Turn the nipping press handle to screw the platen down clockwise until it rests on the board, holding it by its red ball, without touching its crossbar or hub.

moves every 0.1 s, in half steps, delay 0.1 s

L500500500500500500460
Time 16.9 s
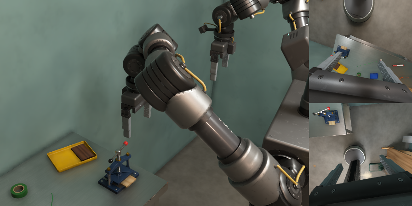C532 R560668574500600500547500588110e618596601 L490677502500600500453500412110e505604441

L500512514502508502460e500500504
L496530535506522503460e494510513
L491554562511538509460e483526524
L488576586518554512460e472542538
L488590600520564516462e471550546
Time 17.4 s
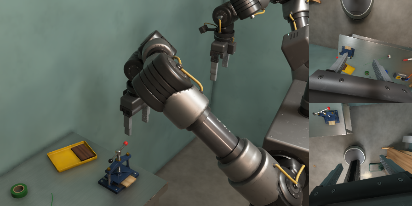C532 R560668574500600500547500588110e618596601 L489685511496600506436502423067e504606444

L487594604521566520500
L487592604519564524500
L484594603518564528500
L484596603518564530500
L484596601516564532500e490566562
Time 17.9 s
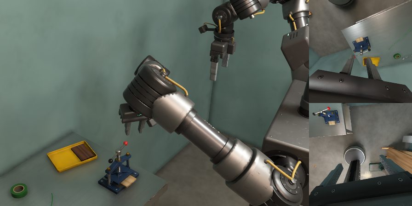C532 R560668574500600500547500588110e618596600 L485710538487596526404495472036e498621459

L480596597514562534500e498566565
L480598597513562539500
L481590587511554537500
L482576569508544533500e490588535
L484556548507532525500e486578516
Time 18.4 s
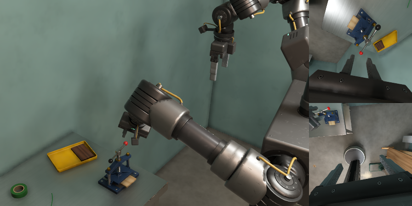C532 R560668574500600500547500588110e618596600 L481734562479587545408466521036e497640476

L486542530504522518500e487566506
L490522515503512512500e492538501
L497510506
L500500502500502502500
hold
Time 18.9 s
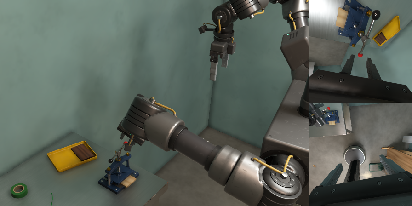C532 R560668574500600500547500588110e618596601 L478742568476583551417455533036e495654478

hold
hold
L495514509500500500497
L492528517500500500496
L491538523500500500496
L489536524
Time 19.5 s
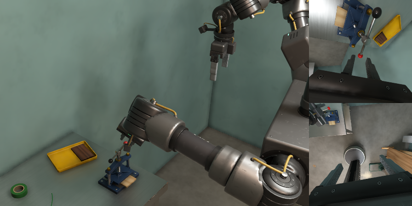C532 R560668574500600500547500588110e618596601 L478745570476583551417456533032e496656480

L492528517500500500497
L495518509
L499510504502500500496
hold
L498500502500500500496
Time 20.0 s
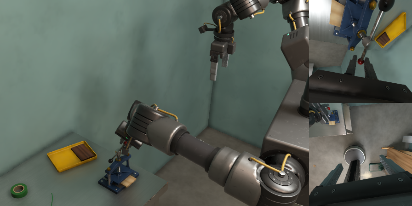C532 R560668574500600500547500588110e618596601 L476752574476583551417456533022e498663484

L500500502
L500500500500500500496
hold
L502500498
L506500497499506504500e495506493
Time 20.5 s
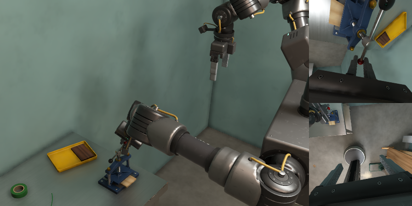C532 R560668574500600500547500588110e618596601 L476752574476583551417456533018e498664484

L509500495495514507500e493510491
L511500493493518507500
L511500493493518507500
L511500493495518509500
L511500491495518509500
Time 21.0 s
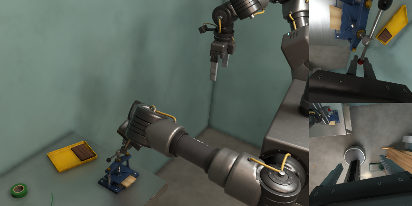C532 R560668574500600500547500588110e618596601 L478752573478584550425453546018e497664483

L511500491495518509500
L509500491493518507500
L509500491493518507500e498498496
L509500491493518509500e495502493
L509500489495518509500
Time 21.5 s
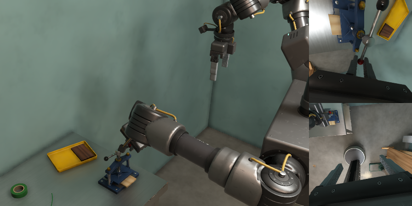C532 R560668574500600500547500588110e618596601 L480752571480585549437451560018e497662482

L507500489495518507500
L507500489493516507500
L507500489493516509500
L507500489493516509500
L507500489493518507500e497496494
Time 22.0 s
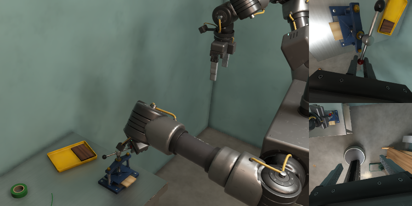C532 R560668574500600500547500588110e618596601 L482752568482586548452450572018e496660481

L506500487493518507500e495500493
L504500487495518507500e495498495
L504500487493518507500e497494494
L504500487493516509500
L504500487493516509500
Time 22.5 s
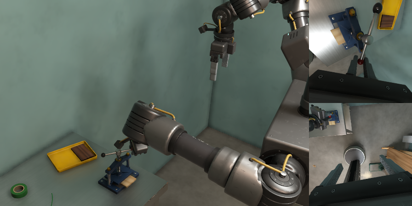C532 R560668574500600500547500588110e618596601 L484752565484588545468452581018e495659480

L502500488493518507500
L502500486493518507500e497496494
L502500486493518509500e495502493
L502500486493518509500e495500493
L501500488493518509500
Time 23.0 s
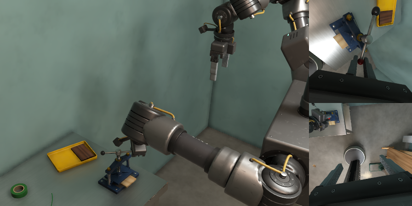C532 R560668574500600500547500588110e618596601 L485752562484589543486454588018e494658479

L500500486491518509500
L500500486491518509500
L500500486493518509500e498498498
L499500488493520509500e495504495
L498500486493520509500e498498496
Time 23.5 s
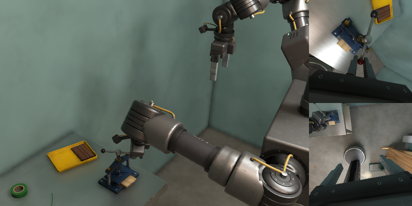C532 R560668574500600500547500588110e618596601 L485752559483590540505460591018e494656478

L498500486491520509500e500496498
L496500486491520509500
L497500488491520509500e498502496
L496500486491520509500e498500496
L494500487493520511500
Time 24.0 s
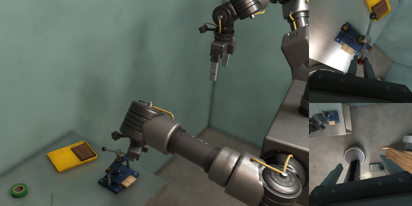C532 R560668574500600500547500588110e618596601 L484752556483591537525467591018e493656477

L494500487493522511500
L495500489491522511500e500498498
L495500489491520511500e498504496
L495500489491520511500e498504498
L493500489491522511500e502494504
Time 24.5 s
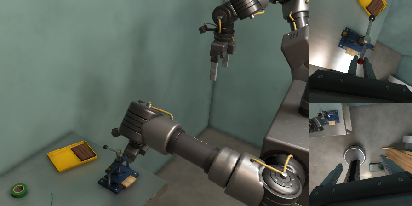C532 R560668574500600500547500588110e618596601 L482752553481592535545477586018e493656476

L493500489491524509500e502494504
L491500489491524511500e500498500
L491500489491522511500e498502496
L491500489491522511500
L491502489491522511500
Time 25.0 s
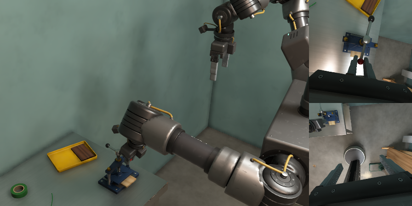C532 R560668574500600500547500588110e618596601 L481752550480593532564488576018e492655475

L491502491491522511500
L489500491489522511500e500504500
L489500491489524511500e498506496
L489500491491524511500e498504498
L487500494491524511500e502494502
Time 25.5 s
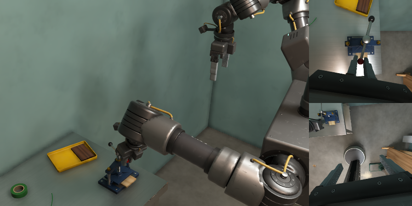C532 R560668574500600500547500588110e618596601 L478752548477593529580500560018e492655475

L489500493491522511500e502496504
L489500493492522513500e500502502
R500500500 L489500493491524511500e498506498
L487500496491524511500e500502500
L487500496491522511500e500504502
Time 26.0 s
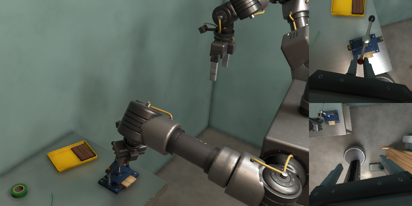C532 R560668574500600500547500588110e618596601 L475752546474593527590513541018e492655474

L487500496491522511500e498508498
L487500496491522511500e498506498
L486500498491522511500e502498504
L486500498491522511500e502498504
L486500498491522511500e500504500
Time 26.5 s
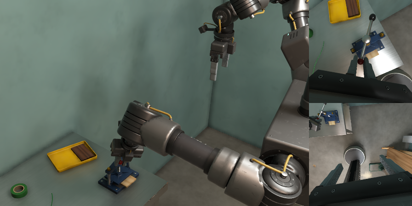C532 R560668574500600500547500588110e618596601 L472752545471592526595524520018e492655474

L488500499491522511500e500504498
L486500500493522511500e500502502
L486500500493520511500e503498506
L486500500491520511500e502500502
L488500501491520509500e498512498
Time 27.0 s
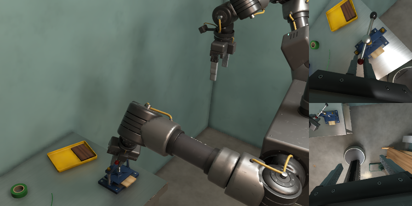C532 R560668574500600500547500588110e618596601 L468752545468591526594534499018e492656475

L488500501493520509500
L486500502493520511500
L486500504493520511500
L486500504493518511500e500506502
L488500503493518509500e498510498
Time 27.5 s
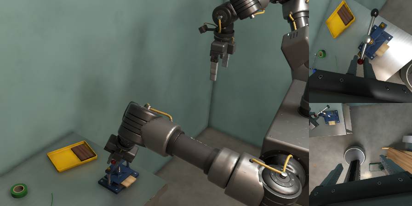C532 R560668574500600500547500588110e618596601 L465752545465590526589541479018e492657475

L488500503493520509500e498510500
L489500505493518509500
L489500505493518509500
L489500505493518509500e500508504
L489500507495518509500e498510498
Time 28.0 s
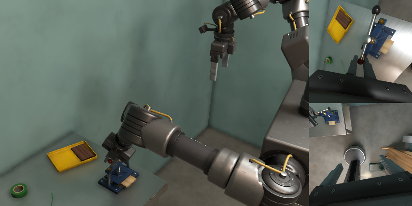C532 R560668574500600500547500588110e618596601 L462752547462589526580545462018e493658476

L487500508495518509500e500506500
L500500500500500500500
L500500498504488498500
hold
hold
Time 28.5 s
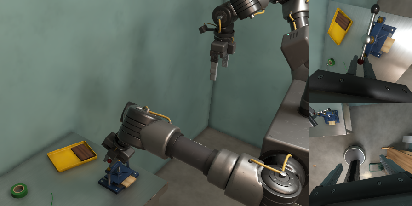C532 R560668574500600500547500588110e618596601 L461752547462589526578546458018e492660475

hold
L498500500
L498500500502500500518
L498500500502498500500
hold
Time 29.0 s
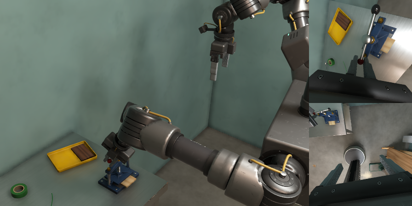C532 R560668574500600500547500588110e618596601 L461752547462588527578547459023e492660475

hold
hold
L508488497
L513474492
L520448485
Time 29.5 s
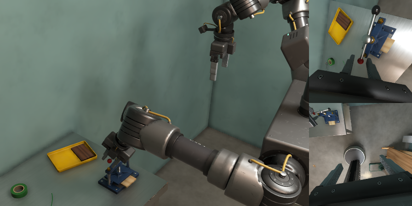C532 R560668574500600500547500588110e618596601 L462751547461588527579547460036e492659475

L528426480
L534406478
L534396478e508416471
L528408482e511426476
L518428486e512442482
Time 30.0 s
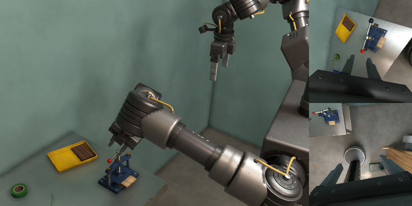C532 R560668574500600500547500588110e618596601 L469729541461588527578547460036e492643468

L511458493e507468489
L504484498
L500498500
hold
hold
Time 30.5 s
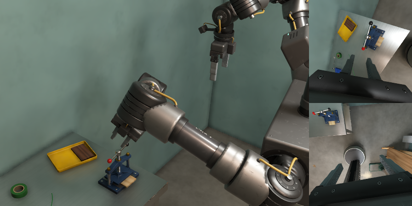C532 R560668574500600500547500588110e618596601 L471722540461588527579547460036e493636466

hold
hold
hold
hold
hold
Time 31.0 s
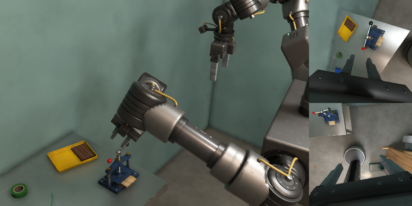C532 R560668574500600500547500588110e618596601 L471722540461588526579547460036e493636466

hold
hold
hold
hold
hold
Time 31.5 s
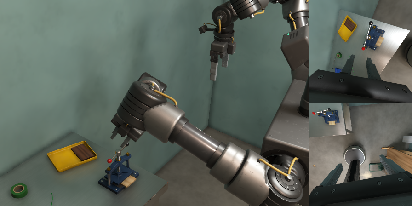C532 R560668574500600500547500588110e618596601 L471722540461588526579547460036e493636466

done
